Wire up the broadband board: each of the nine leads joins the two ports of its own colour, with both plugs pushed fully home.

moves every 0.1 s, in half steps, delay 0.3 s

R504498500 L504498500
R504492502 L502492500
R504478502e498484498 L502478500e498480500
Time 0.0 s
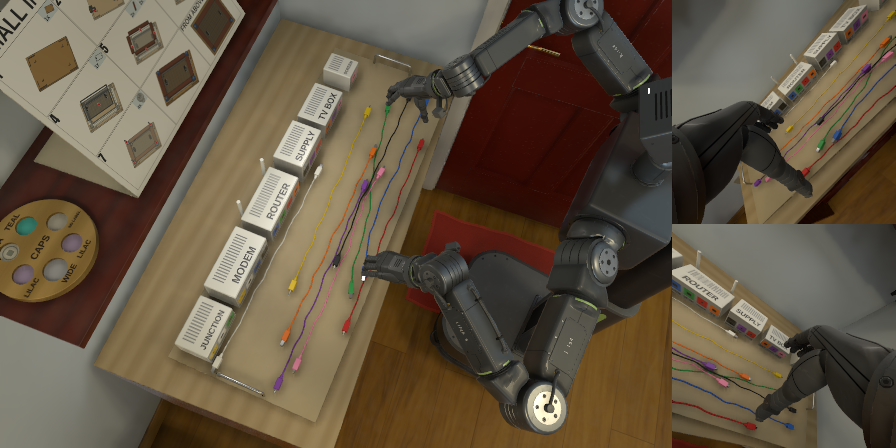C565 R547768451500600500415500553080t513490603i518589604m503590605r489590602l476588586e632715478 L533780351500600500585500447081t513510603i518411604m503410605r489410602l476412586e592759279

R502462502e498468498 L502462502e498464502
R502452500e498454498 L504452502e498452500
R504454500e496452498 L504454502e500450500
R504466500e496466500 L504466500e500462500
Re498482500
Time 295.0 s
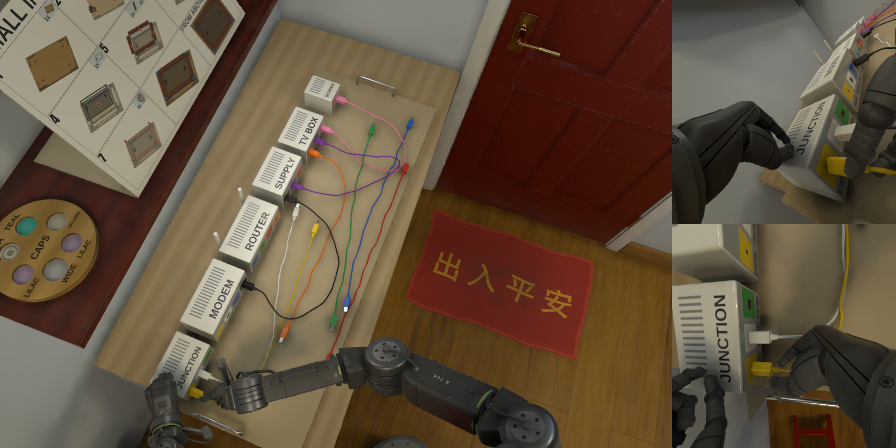C565 R427832294414548480537584540008t513524605i513554605m506537563r492534556l482533550e529788303 L409823301486588546526548416000t514464601i513449605m506463562r492466555l482467550e439767196

Rt500505500i501496500 L502528502t498533504
Rt500505500i501496500 L500530502
Rt500505500i501496500 Lt498534504
Rt500505500i500496500 Lt497535505
R498502504t500503499i500497499 Lt497536505
Rt501510497i501490497m500500498r500500498l500500499
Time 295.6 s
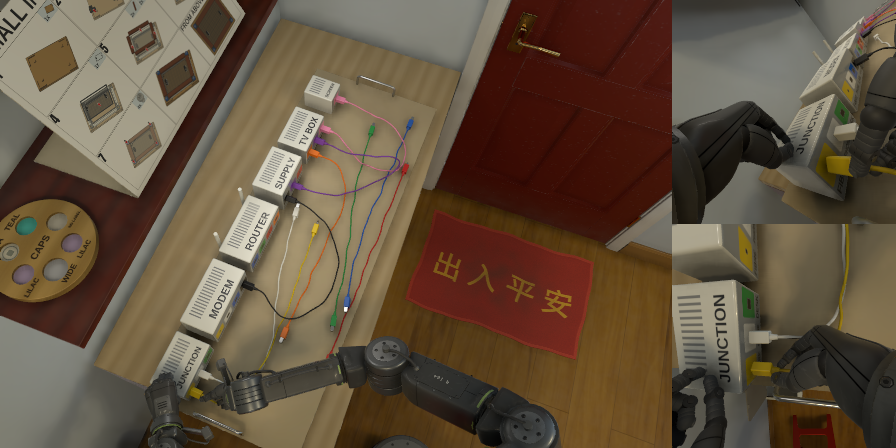C565 R427832294414547480537584540000t513531605i514549605m506537563r492534556l482533550e529787303 L409824301486588546526548416000t514463600i513449605m506463562r492466555l482467550e439768196

R494498502t502516494i503484494m500500497l500500498
R492496500t502519493i503483493r500500497 L502528504
R490494503t502519492i503482492m500500497l500500498e490486499 L502530504
R488496503i503481492m500500497r500500498l501500498e490482501 L500532502
R486498505t503518492r500500498 L500532502
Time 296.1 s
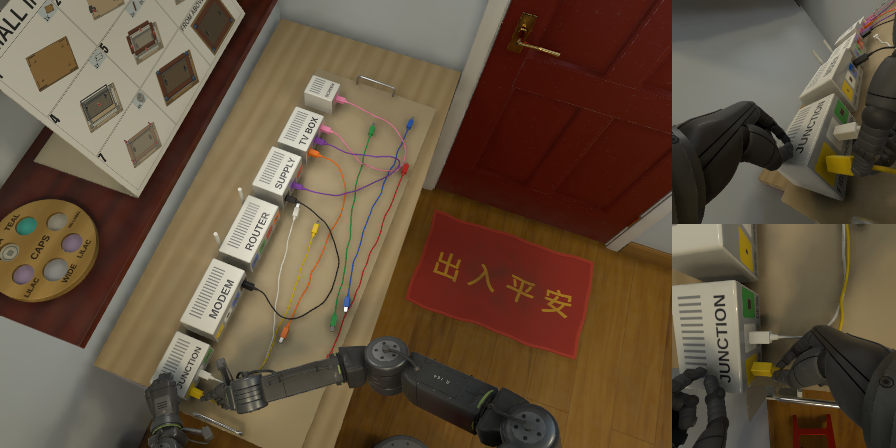C565 R427832294414548480537584540000t512534605i514548606m506537560r492533554l482533548e529787303 L409824301486588546526548416000t514463600i513449605m506463562r492466555l482467550e439768196

R484500505m500500497r500500498l500500498 L498534504
R482500507r500500498 L498534504t499537506
R482500507 L498534504
Rm500500498r500500498l500501498 L498534504
Lt500538506
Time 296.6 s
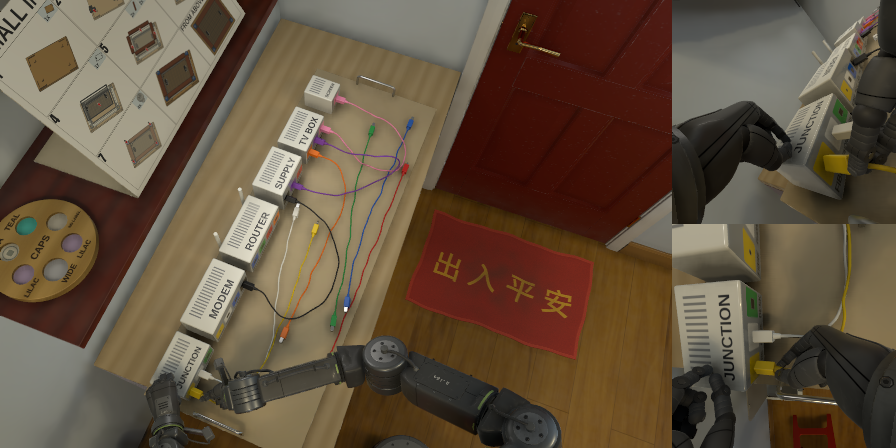C565 R426831294414548480537584540000t510537603i513550606m506537556r492533551l482533545e527785303 L409824301486588546526548416000t513462599i513449605m506463562r492466555l482467550e440769196

R492504504 L498532504
R500504504m500501498r500501498l500501499 L498530504
L498528504
hold
R498504502 Lt500539506
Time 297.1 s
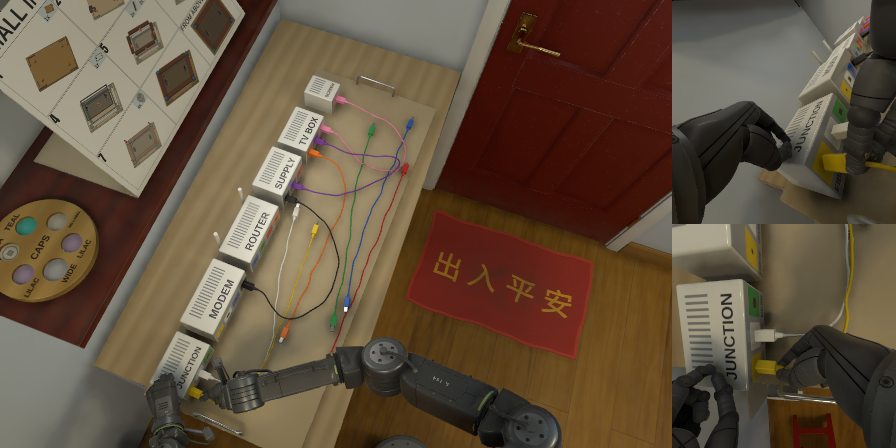C565 R426831294414548480537584540000t510537603i513550606m506537554r492533549l482535543e527785303 L409824301486588546526548416000t513461599i513449605m506463562r492466555l482467550e440769196

hold
Ri504479491r500501500
hold
hold
hold
Rr500501499
hold
Lt499538506
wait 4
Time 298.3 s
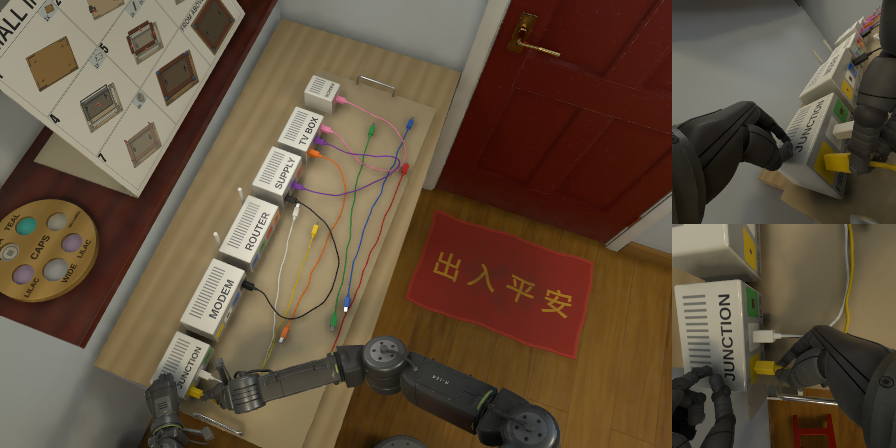C565 R426831294414548480537584540000t510537603i513549606m506538553r492536547l482535543e528785303 L409824301486588546526548416000t514462599i513449605m506463562r492466555l482467550e440768196

hold
hold
Lt499537506
hold
hold
Lt499537507
hold
hold
hold
hold
hold
hold
Lt499538506
hold
hold
hold
hold
Lt499539506
hold
hold
hold
hold
Lt499540506
hold
hold
hold
hold
Lt499540505
hold
Lt498541505
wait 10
Lt499540505
hold
Lt499540506
Lt499539506
hold
hold
hold
Lt500538507
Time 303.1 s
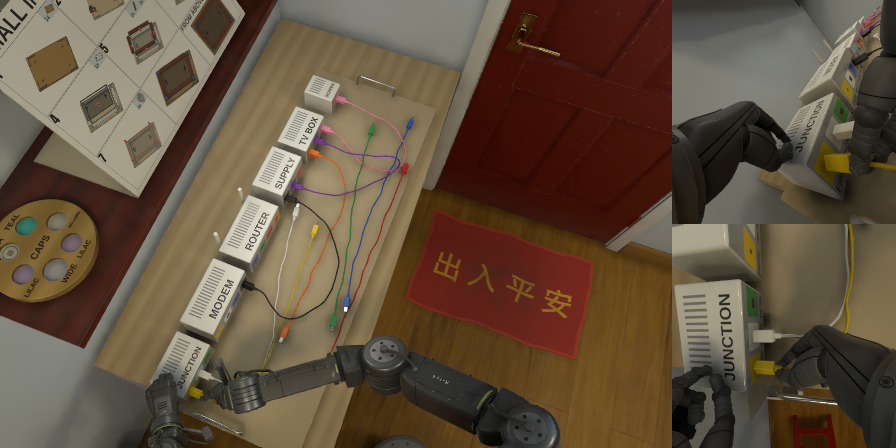C565 R426831294414548480537584540000t510537603i513549606m506538553r492536547l482535543e528785303 L409824301486588546526548416000t514462599i513449605m506463562r492466555l482467550e440768196

hold
hold
Lt500538506
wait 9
Lt500538507
hold
hold
Lt500538506
hold
hold
Lt500539506
hold
Lt499539506
hold
hold
hold
Lt499540506
hold
hold
hold
hold
Lt498541505
hold
hold
hold
Lt499540506
hold
hold
Lt500540506
hold
hold
hold
Lt500540506
hold
hold
hold
hold
hold
hold
Lt499540505
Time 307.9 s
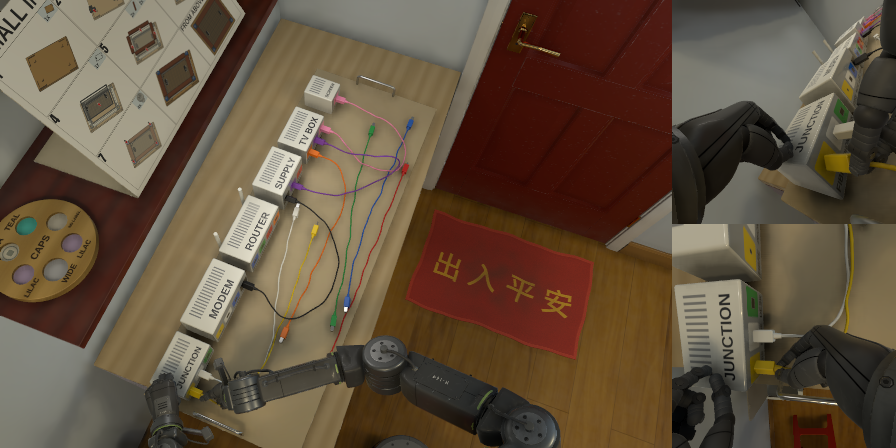C565 R426831294414548480537584540000t510537603i513549606m506538553r492536547l482535543e528785303 L409824301486588546526548416000t514462599i513449605m506463562r492466555l482467550e439768196

hold
hold
hold
hold
hold
Lt500540506
hold
Lt500539506
hold
hold
hold
Lt500538506
hold
hold
Lt500538507
Lt500537507
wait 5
Lt500537507
hold
hold
R494500502 L502532506
R492498502 L502534506
R488498503 L502536506
R486498505 L500538506
R486498505 L500538506t500539506
R484498507
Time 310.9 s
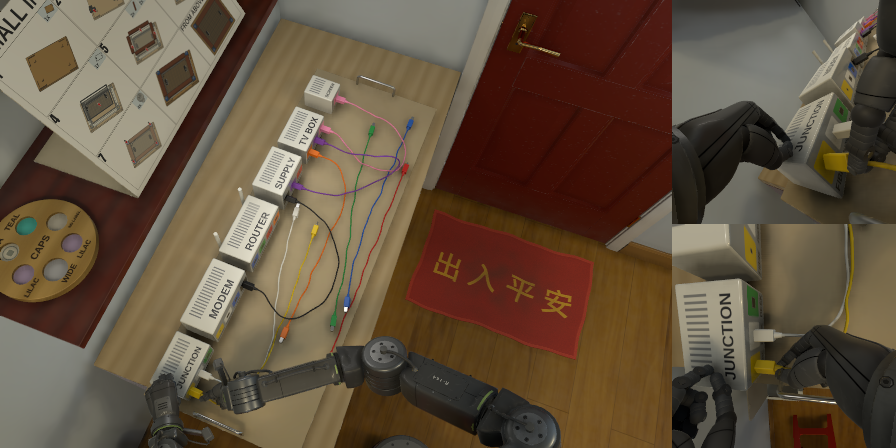C565 R426831294414548480537584540000t510537603i513550606m506538553r492536547l482535543e527785303 L409824301486587546526548417000t514461599i513449605m506463562r492466555l482467550e440769196

R482500507 L500538508t500540507
R483500509 Lt500541507
R483500509
hold
R492502506 L498534508t500542507
